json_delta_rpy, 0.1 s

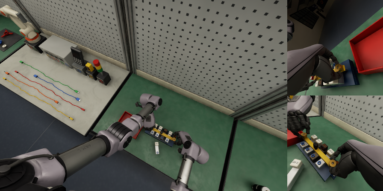R 415 -105 908, -20 29 -94, 92 38 -8, 12, tips 14 28 124, 22 66 126, 5 43 74, -11 40 66, -27 38 59. L 413 86 910, 3 -30 -95, 95 31 -7, 12, tips 15 -27 124, 22 -65 126, 5 -44 74, -11 -40 66, -27 -38 60. Base. Camera 215 29 1806, 39 21 -90, 47 -88 0

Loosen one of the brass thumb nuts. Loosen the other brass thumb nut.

{"right": {"position": {"x": 0.6, "y": 1.1, "z": -0.1}, "rotation": {"roll": -1.9, "pitch": -1.8, "yaw": 9.2}, "grip": 0.00, "thumb": {"thumb_x": 0.4, "thumb_y": 5.9, "thumb_z": -1.4}, "index": {"index_x": -0.5, "index_y": -5.8, "index_z": -1.6}, "middle": {"middle_x": 0.0, "middle_y": 0.0, "middle_z": -2.1}, "ring": {"ring_x": 0.1, "ring_y": -0.1, "ring_z": -1.6}, "little": {"little_x": 0.1, "little_y": 0.0, "little_z": -1.7}}, "left": {"position": {"x": 0.6, "y": -0.5, "z": 0.0}, "rotation": {"roll": 2.7, "pitch": 0.7, "yaw": 9.2}, "grip": 0.00, "thumb": {"thumb_x": 0.6, "thumb_y": -5.4, "thumb_z": -1.6}, "index": {"index_x": -0.5, "index_y": 4.7, "index_z": -2.1}, "middle": {"middle_x": 0.0, "middle_y": 0.0, "middle_z": -1.0}, "ring": {"ring_x": 0.0, "ring_y": 0.0, "ring_z": -1.0}, "little": {"little_x": 0.0, "little_y": 0.0, "little_z": -1.0}}}
